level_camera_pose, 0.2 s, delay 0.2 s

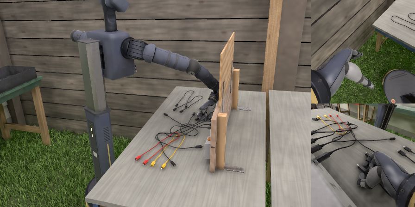R 284 832 1690, 4 87 -50, -100 2 -5, 13, tips 18 27 106, 17 67 107, 6 43 74, -10 40 66, -22 39 60. L -235 636 2268, 2 90 -43, -66 -31 -68, 96, tips 15 12 123, 21 -106 124, 4 -106 125, -13 -107 122, -28 -104 102. Base. Camera 828, -2 38 92, 100 5 0
R571708672504587450400502495013t500500500i500500500m500500500r500500500l500500500 L441659817502590457434469432096t500500500i500500500m500500500r500500500l500500500 B500500500

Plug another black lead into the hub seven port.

R571709672504587450400502495007t500506499i501495499m500500497r500500497l501500497
